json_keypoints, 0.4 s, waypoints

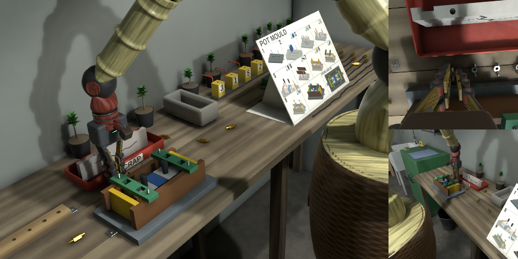R 701 93 36, 0 0 -100, -40 -92 0, 11. Camera 144 901 693, 32 -81 -49, -94 -33 -7
{"arm": {"points": [700.3, 93.5, 156.1, 706.9, 107.7, 36.2, 694.6, 79.2, 36.1]}}

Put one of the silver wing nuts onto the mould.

{"arm": {"points": [693.9, 100.3, 251.5, 698.0, 109.4, 131.5, 690.1, 91.0, 131.5]}}
